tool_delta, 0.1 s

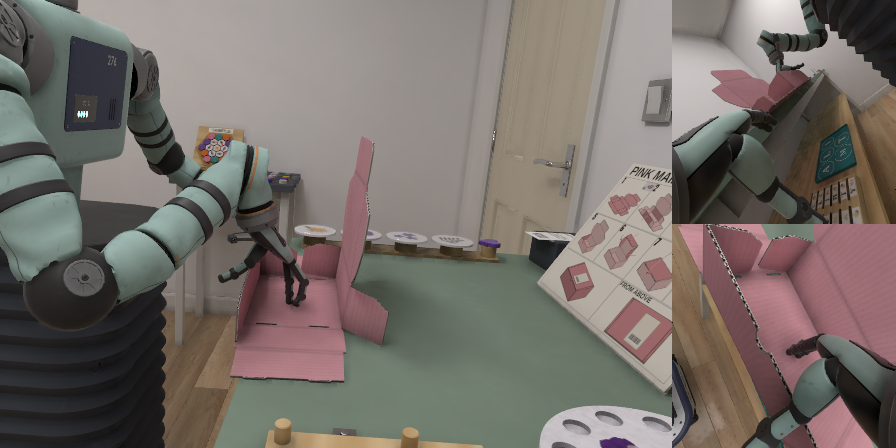R -99 290 764, -29 95 -12, 88 32 36, 81, tips 13 -26 93, 17 93 102, 3 100 98. L -132 379 1149, 21 80 -57, -28 60 75, 81, tips 13 24 95, 18 -103 96, 4 -103 97. Base. Camera 1117, 2 21 98, 100 -8 0

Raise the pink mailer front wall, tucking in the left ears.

R500500509503500499500t499502501i501494502m500498501 L512483551502501500500t500500500i500500500 B500500500
